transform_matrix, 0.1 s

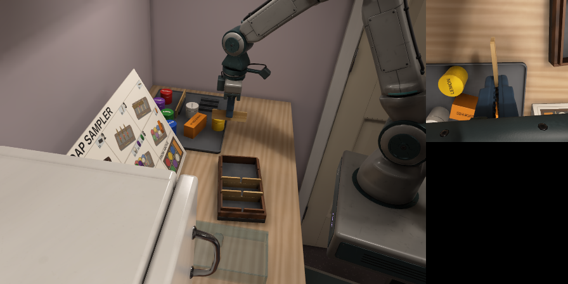R 522 -87 971, 1 0 -100, -28 96 0, 3. Camera 286 813 1521, 24 -78 -58, -94 -34 7
matrix: -0.960 -0.279 0.007 0.522 -0.279 0.960 -0.001 -0.087 -0.007 -0.003 -1.000 0.971; gripper: 0.003

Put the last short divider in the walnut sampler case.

matrix: -0.957 -0.291 0.000 0.494 -0.291 0.957 -0.002 -0.039 0.001 -0.002 -1.000 0.968; gripper: 0.000
